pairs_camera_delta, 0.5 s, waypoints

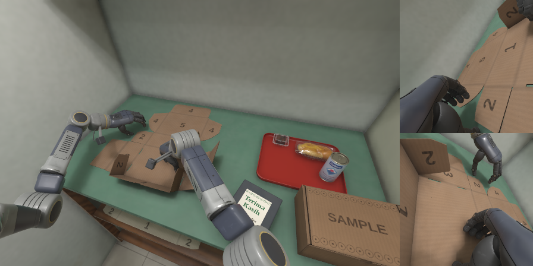R -108 121 715, 6 71 70, -60 -53 59, 55, tips 15 11 124, 21 82 125, 4 81 125, -12 82 122, -27 84 109. L -289 -19 859, 27 39 88, -79 61 -3, 53, tips 14 -13 125, 21 -81 125, 4 -82 126, -12 -82 122, -28 -84 109. Base. Camera 1411, -6 -72 -69

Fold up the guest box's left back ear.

R: position x=+2 y=+12 z=+9 rotation rx=-0.8 ry=+0.4 rz=-0.5 grip=-15 thumb thumb_x=+0 thumb_y=+5 thumb_z=+0 index index_x=-1 index_y=-2 index_z=-1 middle middle_x=+0 middle_y=+0 middle_z=+0 ring ring_x=+0 ring_y=+0 ring_z=+0 little little_x=+0 little_y=+0 little_z=+0 | L: position x=+21 y=+4 z=-2 rotation rx=-0.2 ry=+0.3 rz=-0.2 grip=+3 thumb thumb_x=+2 thumb_y=+2 thumb_z=+0 index index_x=+0 index_y=+0 index_z=+0 middle middle_x=+0 middle_y=+0 middle_z=+0 little little_x=+0 little_y=+1 little_z=+0 | base forward=+0 left=+0 turn_left=+0.0
